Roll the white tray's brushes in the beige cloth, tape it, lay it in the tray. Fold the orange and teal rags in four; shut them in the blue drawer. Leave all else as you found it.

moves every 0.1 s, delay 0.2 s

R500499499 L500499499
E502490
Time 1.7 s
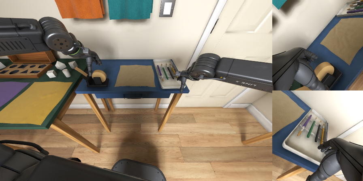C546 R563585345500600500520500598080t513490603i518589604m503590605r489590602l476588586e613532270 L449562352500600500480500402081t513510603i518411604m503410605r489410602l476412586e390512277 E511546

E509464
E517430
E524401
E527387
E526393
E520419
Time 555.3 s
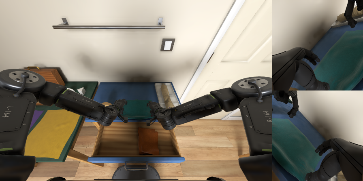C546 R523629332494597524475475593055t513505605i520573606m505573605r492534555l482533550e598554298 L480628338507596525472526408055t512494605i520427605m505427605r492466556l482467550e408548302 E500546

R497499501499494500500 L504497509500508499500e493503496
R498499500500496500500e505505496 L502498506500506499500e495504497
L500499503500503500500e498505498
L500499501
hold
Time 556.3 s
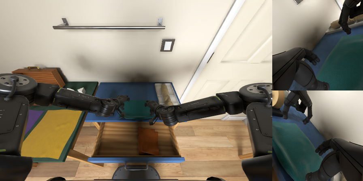C546 R522628332491597521461477589055t513505605i520573606m505573605r492534555l482533550e601555295 L483627343511597522457525413055t512494605i520427605m505427605r492466556l482467550e405550300 E500546

R492497498496485497500 L509499511496517502500
R491497498496483497500 L510499512496519502500
R490498497496482497500e496490503 L511499513496520502500e511487506
R489498497495482497500 L511499512496520503500e527476512
R489498497496481497500 L511499512496520503500e534474514
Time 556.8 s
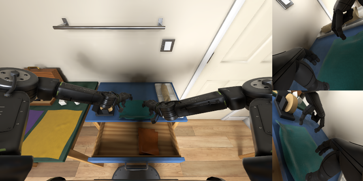C546 R518628332491599513442484580055t513505605i520573606m505573605r492534555l482533550e600550296 L487627348512598513436518425055t512494605i520427605m505427605r492466556l482467550e409544302 E500546

R489498497496481497500e488482508 L511499512497520504500
R489499497497480497500e487485508 L511499511498520504500
R488499496497480497500e482480510 L511499510499519504500
R488499496498480497500 L511499509499519504500
R487499496498480497500 L511500508499518504500e530498508
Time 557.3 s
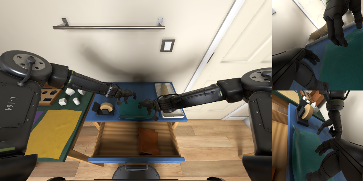C546 R513627330493600505421491560055t513505605i520573606m505573605r492534555l482533550e595543299 L491627353510599505416511447055t512494605i520427605m505427605r492466556l482467550e424534307 E500546

R488501497499480498500 L511501507500518504500e524503506
R488502496499479498500 L510503506501517504500
R487503496499479498500 L510504505502517504500
R487503496500480498500 L511505505502516504500e515514505
R487504496500480497500e467492509 L510506504502515503500
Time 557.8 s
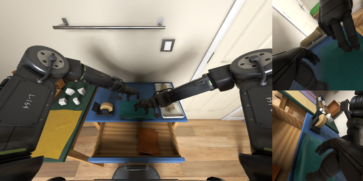C546 R508628329495600501406495533055t513505605i520573606m505573605r492534555l482533550e581532304 L496628356505600504404506472055t512494605i520427605m505427605r492466556l482467550e435535310 E500546

R489506496499481497500e475498507 L509506504503514503500
R490507496499482496500e479503507 L509506503503512503500e510516503
R492507496499484496500e482506506 L508505502503511503500
R493505497500488498500e487504504 L505505501503508502500
R495503497500491499500e491504503 L504503500503506501500
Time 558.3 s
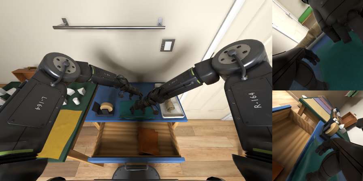C546 R503631328499600500400499507055t513505605i520573606m505573605r492534555l482533550e570530307 L500631358501600506400501492055t512494605i520427605m505427605r492466556l482467550e440541312 E500546

hold
hold
hold
R499502499 L500501499e500506501
R499504499 L500503499e498509501
R499506499 L500506499e498512501
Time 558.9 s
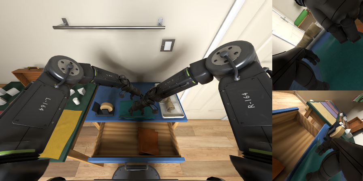C546 R502632327500600500400500499055t513505605i520573606m505573605r492534555l482533550e568531308 L501632359500600509400501498055t512494605i520427605m505427605r492466556l482467550e441542312 E500546

R500508500 L500508499e499512501
R500510499 L499511498e499514501
R500511499 L500511498e499515501
R500512499 L500512498e499517501
R500512499 L500511499e500515501
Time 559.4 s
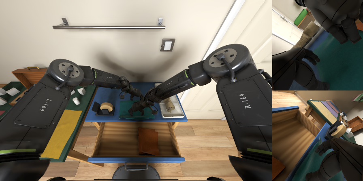C546 R502635327500600499400500499055t513505605i520573606m505573605r492534555l482533550e567535309 L501635359500600509400501498055t512494605i520427605m505427605r492466556l482467550e439547312 E500546

R500510500e499510502 L499510499e500514500
R500508500 L500508499e500513500
R500506499 L500506499e500511500
R500504499 L500504499e499511500
hold
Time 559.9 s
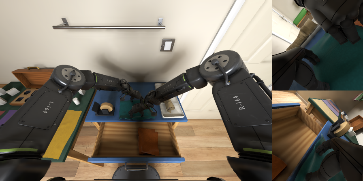C546 R502640327500600499400500499055t513505605i519573606m505573605r492534555l482533550e567538310 L501640359500600509400501498055t512494605i520427605m505427605r492466556l482467550e439552312 E500546

Ri501500500
Li500500501
R500501499
hold
Rt500503500i500498500m500497500 L500503499500500501500t500497500i500503500m500503500
Rt500508500i500492500m500492500 Lt500492500i500508500m500508500
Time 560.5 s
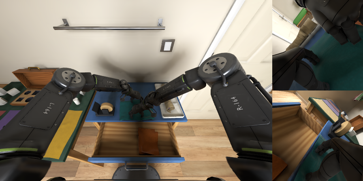C546 R502641328500600500400500499055t513505605i520573606m506573605r492534555l482533550e567540311 L501641359501600509400501498055t512494604i520427606m505427605r492466556l482467550e438553313 E500546

Rt500512500i500489500m500488500 Lt500488500i500511500m500512500
Rt500511500i500488500m500488500 Lt500488500i500512500m500512500
Rt500510500i500493500m500495500 Lt500490500i500512500m500505500
Rt500503500i500494500m500495500 L499503499t500497500i500508500m500504500
Rt500503500 Lt500497500
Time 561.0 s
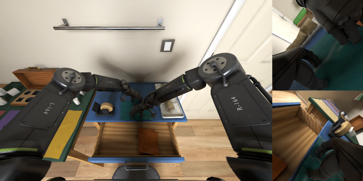C546 R502641328500600500400500499034t513515605i520563606m506561605r492534555l482533550e567539311 L501640359500600509400501497035t512484605i520434606m505439605r492466556l482467550e438553313 E500546

Rt500502499i500497499m500498499 Lt500500499i500502500m500501500
Rt500508498i500495499m499497499r500500499l500500499 Lt501494499i499505499m500503499r500500499l500500499
Rt501512498i499493499m499495499r500500498l501500498 Lt501490498i499508499m500505499r500500497l500500498
Rt501510498 Lt501490498m500505498l501500498
Rr500500498l501500498 Lm500504499l501500498
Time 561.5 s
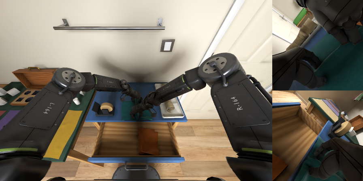C546 R502641328500600500400500499024t513521604i520558605m505557604r492534554l482533549e567539311 L501640359501600509400501497026t513479604i520438605m505443605r492466555l482467550e438553313 E500546

Ri500496499m500498499r500500498l500500498 Lt500495499i500505499m500503499r500500498l501500498
Rt500501500i500498500m500499500r500500498 Lt500499500m500502500r500500498
Rt500499501r500500498l500500498 Lt499502501i500502500m500500501r500500498l500500498
Rt500498501m501501501l500501499 Lr500500498
Rr500501499 Lt499503501r500499499l500499499
Rm500500501r500500501l500500501 Lt500503501l500499500
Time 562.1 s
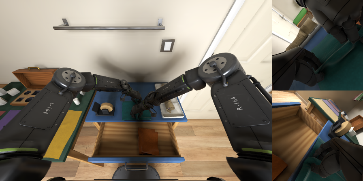C546 R502641328500600500400500499014t513526604i519553605m505553604r492534550l482534545e567539310 L501641359500600509400500497014t513472603i519445604m505447605r492466550l482467546e438553313 E500546

Rt500499500l500500502 Lr500499501l500499501
Rt500506499i500496499m500497499r500500502 Lt500495499i500503500m500503499
Rt501515496i499492498m500493497r499500500 Lt501486495i499508498m500507497
Rt502523491i499488496m500489495r500501498l500500498 Lt502478491i499512497m499511495r499500498l500500499
Rt503521491i499488496m499490496 Lt502481492i499511497m499510496l500500498
Rt503518492m499492497r500500498
Ri498490496r500500498l500501498 Lm500508497r500499498l500499498
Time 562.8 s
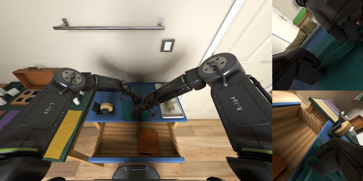C546 R502641328500600500400500499002t512534602i519549604m505547602r492535550l482534546e567539310 L501641359500600509400500497001t514464601i519450604m505452603r491465550l482466545e438553312 E500546

Rt504518492i498490497m500492497 Lt501485493i499510497m500509496
Rt504519491i498489496r500501498 Lm500510496
Rm500491496l500501499 Lt501484493i499511497r500499499l500500499
Rt504520491i498489496m499491496 Lt501483492
Li498511496m499510495
R500498499i498489496m499491496 L499500498t501482492i498512496m498511495
R500495499t504521490i498488495m500490495 L499497498
R500490500 L500491499e496497499
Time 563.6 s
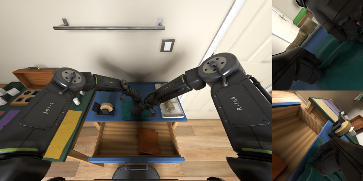C546 R502641328500600500400500499001t511533603i519547604m504546604r492536547l481536543e567539310 L501641359500600509400500497000t515464602i520451605m506453604r492464547l481465543e438553312 E500546

R500484499 L500485499t501481491i498512495m500511494e493496499
R500479499 L500479499e491494499
R500477498 L499476499
R500478499 L500477499t501480491i498513495
R500481499 L500480499
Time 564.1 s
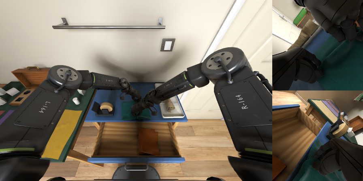C546 R502634327500600500400500499000t511533603i518546604m505546604r492536547l481536543e567533309 L501634359500600509400500498000t515464602i520451605m504454604r492464547l481465543e435549312 E500546

R500484499 L500485499m500511494
R500489499 L500489499t501480490m500512494
R500493499 L500493499
hold
hold
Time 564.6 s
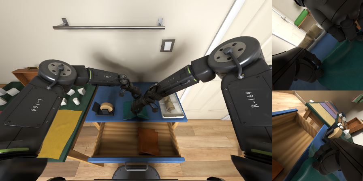C546 R502628327500600500400500499000t511533603i518546604m505546604r492536547l481536543e567527307 L501628359500600509400500498000t515464603i521451605m503454605r492464547l481465543e434545311 E500546

hold
R500495499 L500495499
R500490499 L500491499
R499484498 L499484499501501500500
R499480498 L499480498
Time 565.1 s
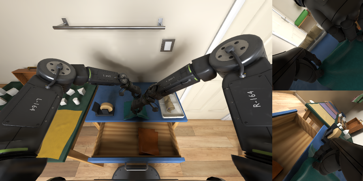C546 R502626327500600500400500499000t511533603i518546604m505546604r492536547l481536543e567526307 L501626359500600509400500498000t515464603i521451605m503455605r492464547l481465543e434543311 E500546

R498476497 L499476497502501500500
R498474497500501500500 L498474497
R497473496 L497473496502501500500
R495474495 L496474495502501500500
R493479491 L494478490503501500500
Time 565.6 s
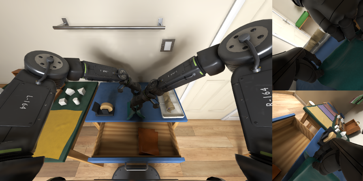C546 R501616327500600500400500500000t511533603i518546604m505546604r492536547l481536543e567518303 L501617358500599511400500499000t515464603i521451605m503455605r492464547l481465543e432536310 E500546

R491485485 L492484485504500500500
R490491479 L491491479504500500500
R490495476501500500500 L491496475504500500500
R491498474 L492498473
R492499473501500500500 L492499472502500500500
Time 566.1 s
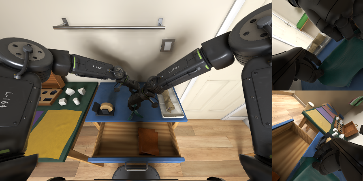C546 R497610320500600500400500500000t511533603i518546604m505546604r492536547l481536543e565511301 L497610351500599517400500499000t515464603i521451605m503455605r492464547l481465543e427527306 E500546

R492499473501500500500 L492499473502500500500
R493499473502500500500 L492499473502500500500
R492499473 L492499473502500500500
R492499472 L493499473502500500500
R492499473501500500500 L492499473
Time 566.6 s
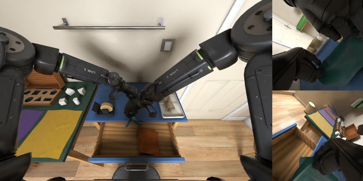C546 R494610310500600502400500500000t511533603i518546604m505546604r492536547l481536543e563509299 L494610341500598520400500499000t515464603i521451605m503455605r492464547l481465543e423520302 E500546

R492499474 L492500474502500501500
R492499476501500501500 L492500476e495490492
R493500479501500500500 L492500479502500501500e493496494
R493500481501500500500 L494500479500501500500e483505495
R492500482501500500500 L495501477500502499500e457533495
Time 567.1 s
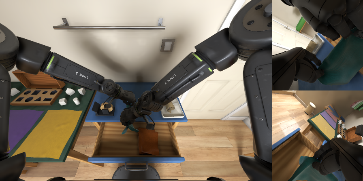C546 R490610300500600504400500500000t511533603i518546604m505546604r492536547l481536543e560508299 L490610331500597523400500499000t515464603i521451605m503455605r492464547l481465543e421514298 E500546

R491501482501500501500 L495502479501501499500e437565493
R490502480501500502500 L490502484504499500500e431584487
R489505479501500503500 L486504485505498500500e443579481
R489507478502500503500 L485507482505498501500e460564479
R490510477502500504500 L487510479504499501500e470552479
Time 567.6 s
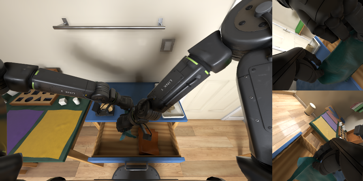C546 R486610292499600505400499501000t511533603i518546604m505546604r492536547l481536543e556509300 L487611322501597525400501500000t515464603i521451605m503455605r492464547l481465543e399537294 E500546

R490512478502500506500 L488512479504500500500
R488513480501500507500e500537518 L487513481503500500500e482530479
R486515484501500507500e504544519 L486515484502500500500e484523480
R484516488501500507500e506550518 L484516488e485521479
R483516492501500508500e509553516 L482517492501500500500e486516479
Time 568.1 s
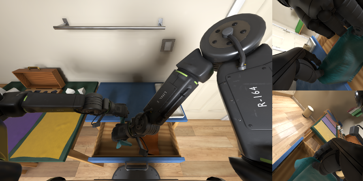C546 R480616284491599508400491500000t511533603i518546604m505546604r492536547l481536543e554522307 L481616314500595530400500499000t515464603i521451605m503455605r492464547l481465543e388554285 E500546

R482516496500500509500e511554513 L481516496
R481516498500500509500e510555509 L480516498
R481516498500500509500e511555506 L479516499
R481516499500500509500e511555502 L479516499
R480515499500500509500e510557498 L479515499
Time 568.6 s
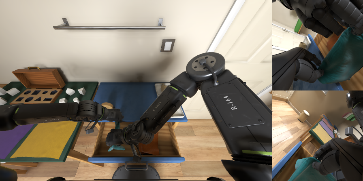C546 R472623282479597508402479500000t511533603i518546604m505546604r492536547l481536543e557544312 L472624313500595531400500499000t515464603i521451605m503455605r492464547l481465543e383559276 E500546

R480516499500500510500e510556495 L479515499
R480515499501500510500e509555492 L479515499
R481515499501500510500 L480514499
R483513499500500508500 L482512499
R486510499500500507500 L485510499
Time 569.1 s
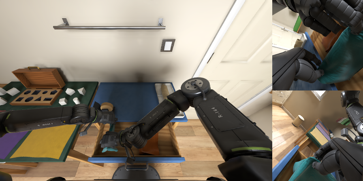C546 R462630282466594508406466500000t511533603i518546604m505546604r492536547l481536543e561567310 L463630313500595531400501499000t515464603i521451605m503455605r492464547l481465543e379559270 E500546

R491507499500500505500 L490507499
R494504499 L494505499
R498502499500500502500
hold
hold
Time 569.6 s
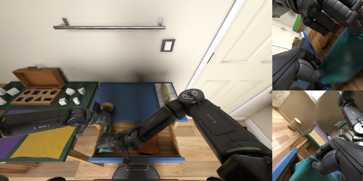C546 R458633282460591508408460500000t511533603i518546604m505546604r492536547l481536543e560576308 L458634313500595531400500499000t515464603i521451605m503455605r492464547l481465543e378559267 E500546

L501499499
hold
hold
hold
R501499499
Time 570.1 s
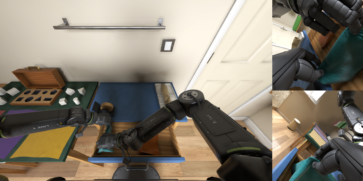C546 R458633282460591508409460500000t511533603i518546604m505546604r492536547l481536543e561576308 L458634313500595531400500499000t515464603i521451605m503455605r492464547l481465543e378559267 E500546

L502499500
hold
R501499499
hold
hold
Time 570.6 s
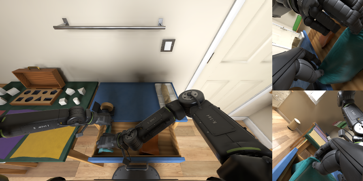C546 R458633282460591508409460500000t511533603i518546604m505546604r492536547l481536543e561576308 L458633313500595531400500499000t515464603i521451605m503455605r492464547l481465543e378559267 E500546

R501499499
hold
hold
R501501499500500501500 L500501499
R500503499501501503500 L499503499
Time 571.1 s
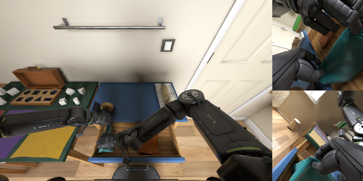C546 R458633282460591508409459500000t511533603i518546604m505546604r492536547l481536543e561576308 L458633313500595531400500499000t515464603i521451605m503455605r492464547l481465543e378559267 E500546

R499505499500501505500 L498505499
R498507499500500506500 L498507499
R498509499500500507500 L497509499
R498511499500500508500 L497511499
R499512499500500508500 L498512499
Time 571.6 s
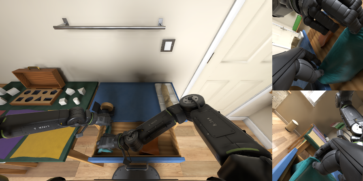C546 R457635282454588508411454501000t511533603i518546604m505546604r492536547l481536543e564583305 L457636313500595531400500499000t515464603i521451605m503455605r492464547l481465543e378560267 E500546

R500514499500500508500 L499513499
R503517499501500506500 L502515499
R506518499501500505500 L505516499
R511516499 L511515499
R516512499 L515512499
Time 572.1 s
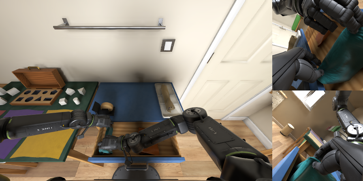C546 R457642282445583509416445500000t511533603i518546604m505546604r492536547l481536543e569596296 L457642313500595531400500499000t515464603i521451605m503455605r492464547l481465543e379562268 E500546

R519509499 L519510500
R520509499500500499500 L520509499
R520509499e515497496 L521508500
R519508499500500497500e513495499 L520507499
R518506499500500497500e512494500 L518506499e509517506
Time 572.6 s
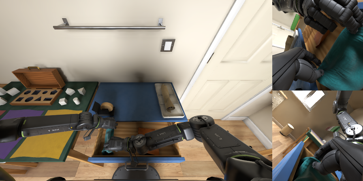C546 R464647282445583509417445500000t511533603i518546604m505546604r492536547l481536543e577599290 L464647313500595531400500500000t515464603i521451605m503455605r492464547l481465543e383568273 E500546

R515505499500500497500 L516505499e508518503
R512504499500500497500 L512504499e506515501
R508502499 L508502500e504511500
R505501499 L505501500
hold
